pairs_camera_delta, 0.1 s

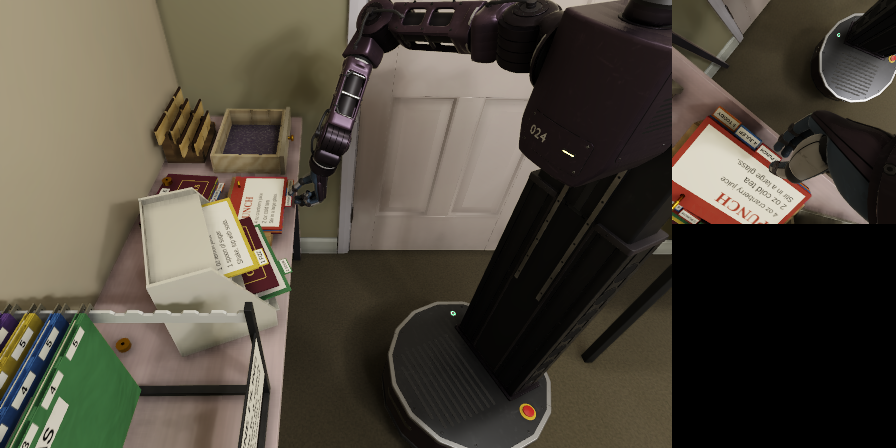R -103 -72 998, -85 37 37, 52 60 60, 12, tips 13 27 105, 20 52 105, 6 52 105, -8 34 56, -18 33 50. Base. Camera 1466, 3 -71 -70

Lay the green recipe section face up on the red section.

position x=+3 y=+4 z=-15 rotation rx=-0.3 ry=-2.5 rz=-1.0 grip=+1 thumb thumb_x=+0 thumb_y=+0 thumb_z=+0 index index_x=+0 index_y=+0 index_z=+0 middle middle_x=+0 middle_y=-1 middle_z=+0 little little_x=-1 little_y=+0 little_z=-1
